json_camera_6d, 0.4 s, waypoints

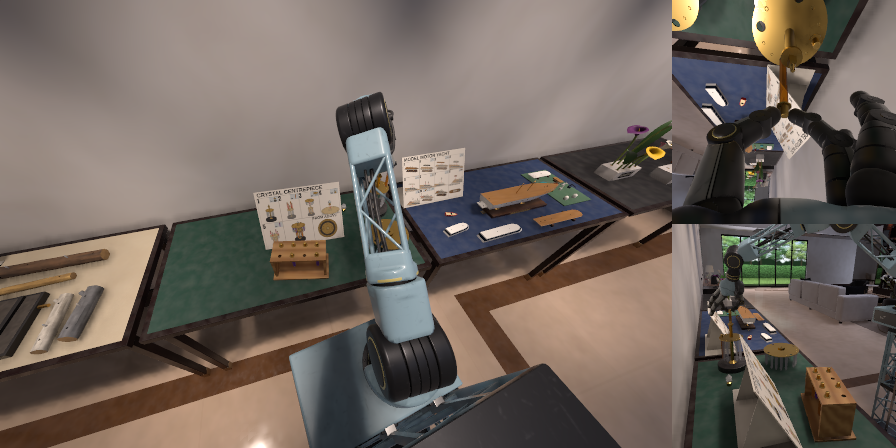R 275 -308 1149, 42 45 79, -36 -72 60, 8, tips 0 -16 176, 30 94 176, 0 15 178, -30 94 176. Base. Head -22 48. Camera 963, 0 -67 -74
{"arm": {"position": [0.275, -0.308, 1.149], "rotation": [-0.833, 0.533, 0.145, -0.356, -0.719, 0.597], "gripper": 0.008, "thumb": [0.000, -0.016, 0.176], "index": [0.030, 0.094, 0.176], "middle": [0.000, 0.015, 0.178], "ring": [-0.030, 0.094, 0.176]}, "base": [0.000, 0.000, 0.000], "head": [-0.385, 0.837]}

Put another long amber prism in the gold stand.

{"arm": {"position": [0.275, -0.265, 1.197], "rotation": [-0.833, 0.533, 0.145, -0.356, -0.720, 0.596], "gripper": 0.000, "thumb": [0.000, -0.011, 0.174], "index": [0.030, 0.094, 0.176], "middle": [0.000, 0.008, 0.175], "ring": [-0.030, 0.094, 0.176]}, "base": [0.000, 0.000, 0.000], "head": [-0.385, 0.837]}
